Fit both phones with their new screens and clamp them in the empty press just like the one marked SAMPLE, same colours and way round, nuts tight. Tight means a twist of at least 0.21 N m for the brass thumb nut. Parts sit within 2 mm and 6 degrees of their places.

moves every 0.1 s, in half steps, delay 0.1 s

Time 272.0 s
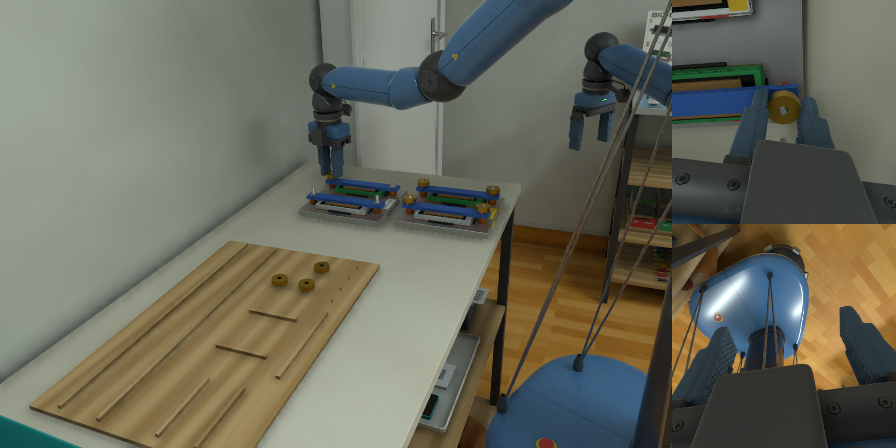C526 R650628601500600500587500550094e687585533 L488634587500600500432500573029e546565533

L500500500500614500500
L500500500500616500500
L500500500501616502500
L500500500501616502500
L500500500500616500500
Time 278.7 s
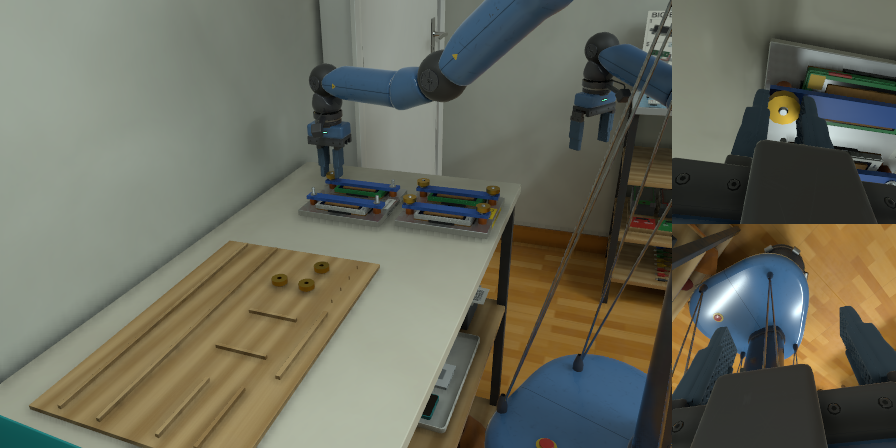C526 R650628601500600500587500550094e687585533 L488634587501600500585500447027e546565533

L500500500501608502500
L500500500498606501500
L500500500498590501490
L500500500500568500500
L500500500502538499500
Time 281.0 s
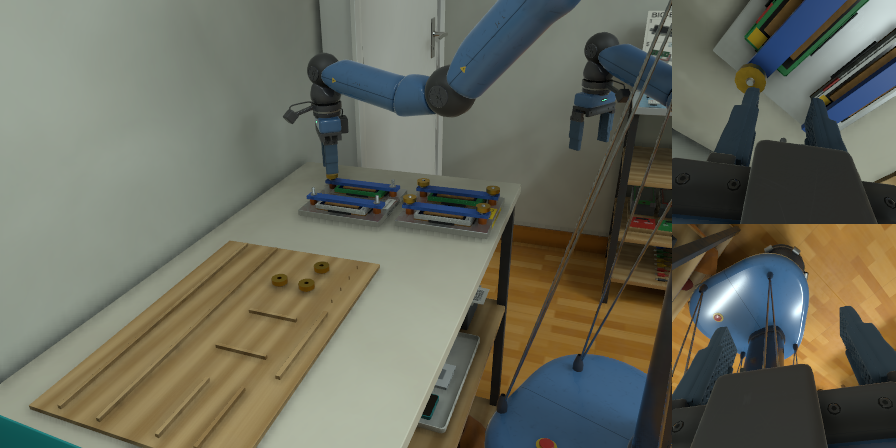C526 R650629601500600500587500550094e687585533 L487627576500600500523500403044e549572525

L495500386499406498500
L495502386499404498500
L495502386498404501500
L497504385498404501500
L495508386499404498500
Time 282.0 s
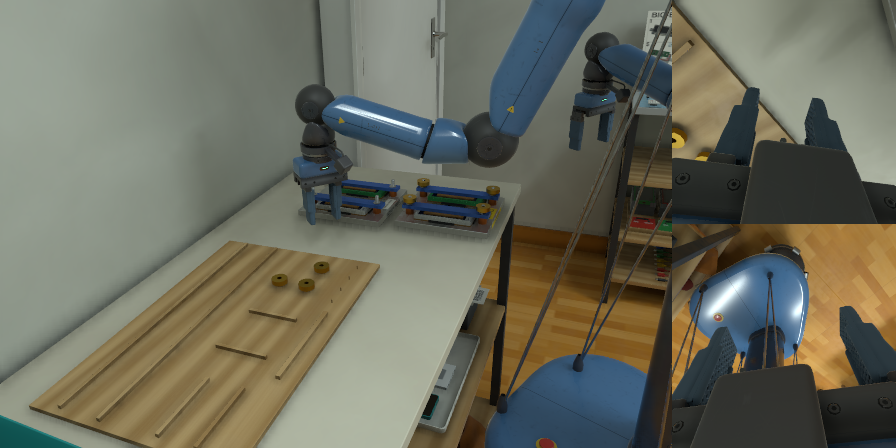C526 R650628601500600500587500550094e687585533 L484631513500600501589500545044e561586495

L496516405500420500500
L497514424500436500500
L500510452497458499500
L499504477498480501500
L499500492500494500500
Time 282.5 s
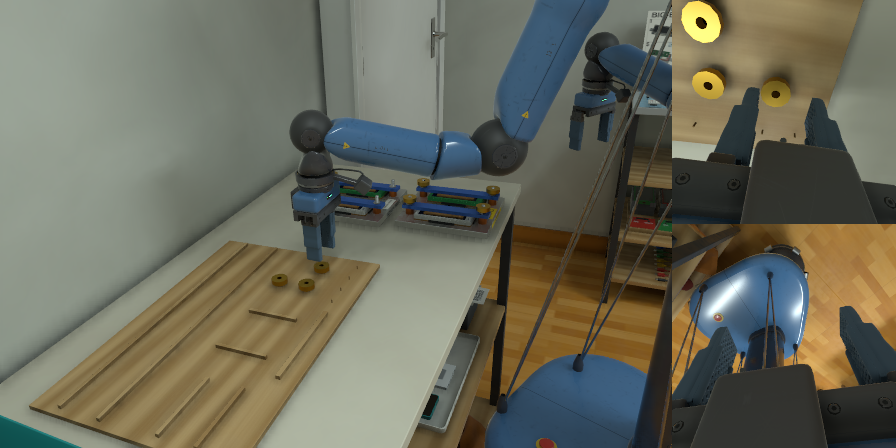C526 R650628601500600500587500550094e687585533 L483635490500600500541500591044e562587489

L499498498500498500500
hold
hold
L500506500
L500512500500502500500
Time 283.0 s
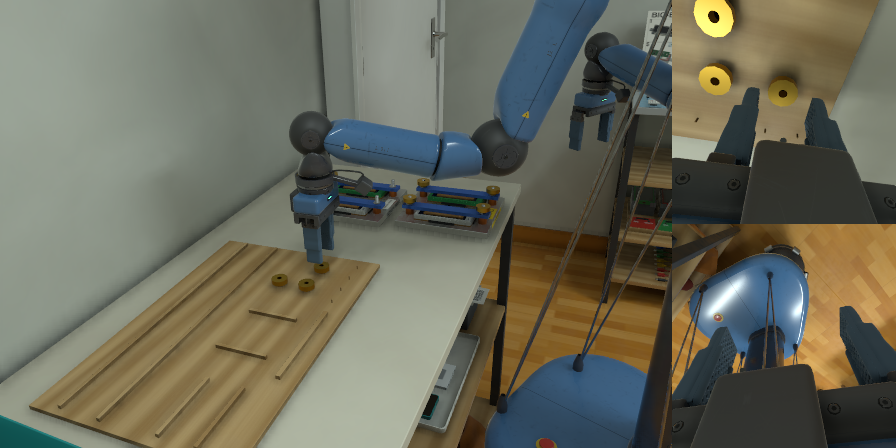C526 R650628601500600500587500550094e687585533 L483635489500600500538500592044e562587488

L500524500
L500532500500502500500
L500526500
L500514500
L500506500
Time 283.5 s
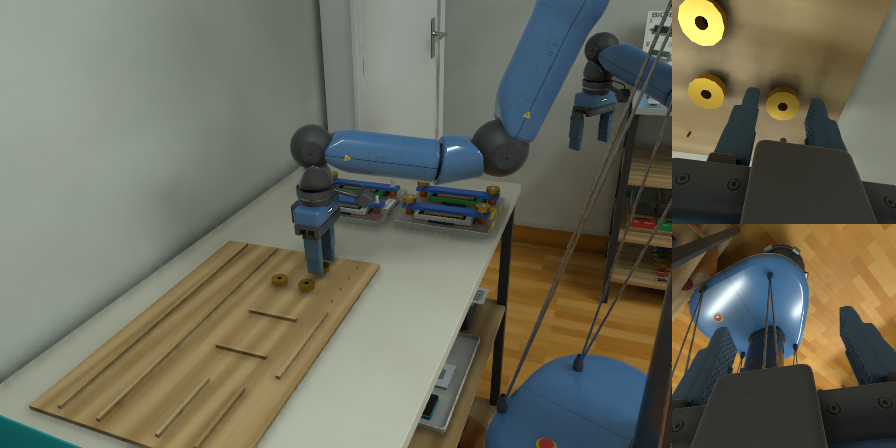C526 R650628601500600500587500550094e687585533 L483641489500600500539500592044e563587488

hold
hold
L500498500500500500475
hold
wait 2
L500500500
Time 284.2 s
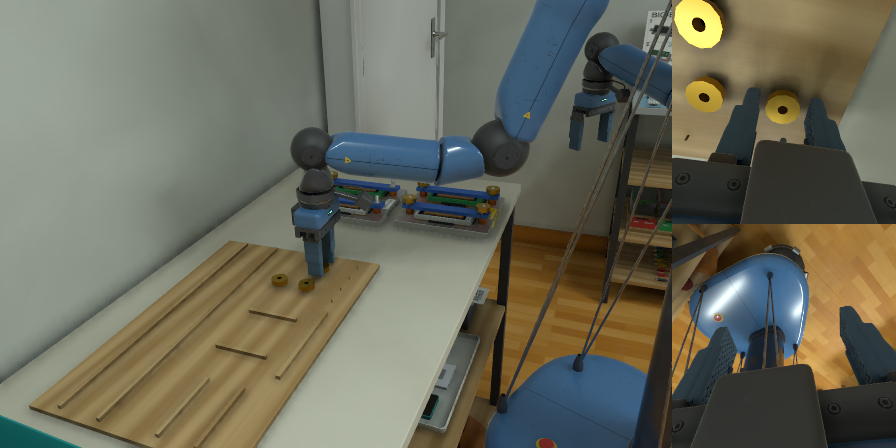C526 R650628601500600500587500550094e687585533 L483642489500600500540500592035e563587488

hold
hold
hold
L500482500
L501460502500498500500
L504432511500492500500
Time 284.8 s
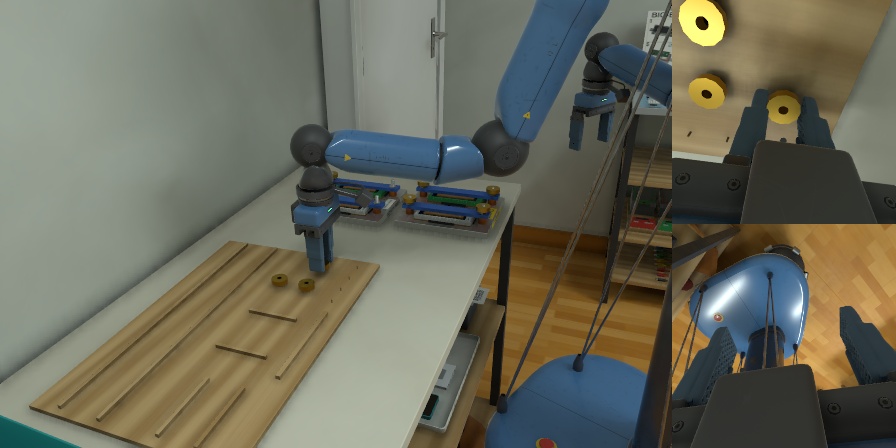C526 R650628601500600500587500550094e687585533 L483639489500600500539500592029e563587488

L512414523500480500500
L525432550500458500500
L539466575500436500500
L548490593503420501500
L549498601503414503500
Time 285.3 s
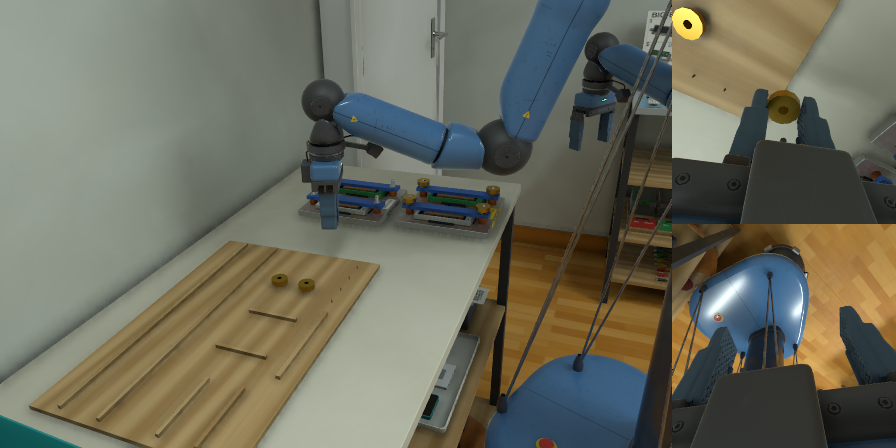C526 R650628601500600500587500550094e687585533 L490624502499600500501500600029e565588491

L550500603505412502500
L553500604505410502500
L553500604506410500500
L551500605506410498500
L552502606505410496500
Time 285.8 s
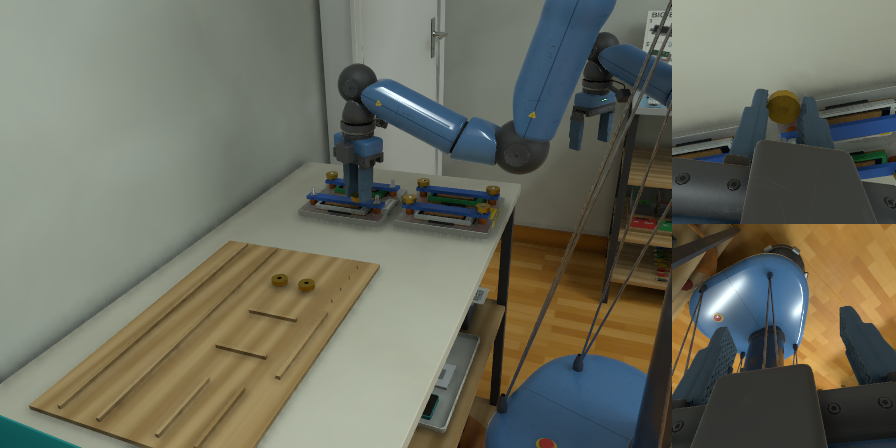C526 R650628601500600500587500550094e687585533 L504624530497600501426497568029e574590497

L551502605505410496500
L553500604503410497500
L551498605501410497500
L547500595501418497500
L540500583500430496500
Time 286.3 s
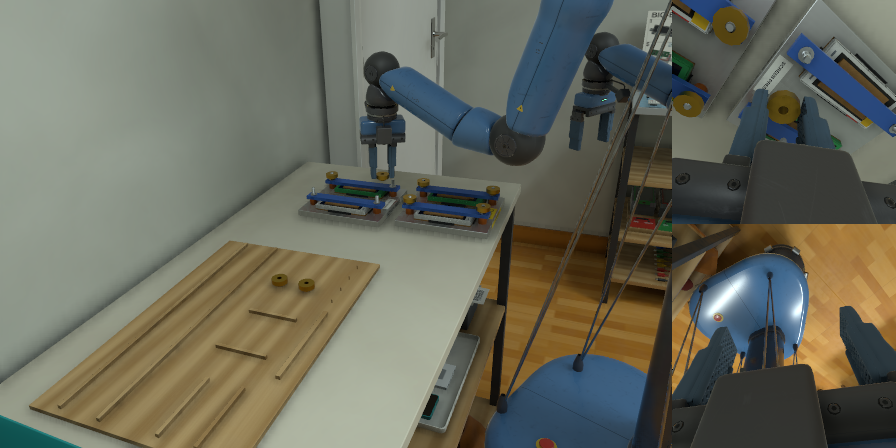C526 R650628601500600500587500550094e687585533 L518624558498600500401498490029e575589505

L529500562500448496500
L516500534502470499500
L508500514500486500500
hold
hold
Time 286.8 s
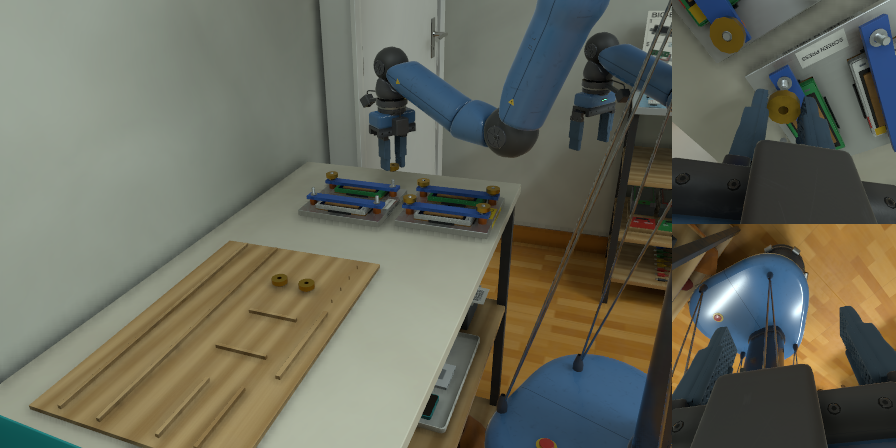C526 R650628601500600500587500550094e687585533 L524624570500600500410500457029e574587511

hold
hold
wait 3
L500512500
L500524500
L499524498
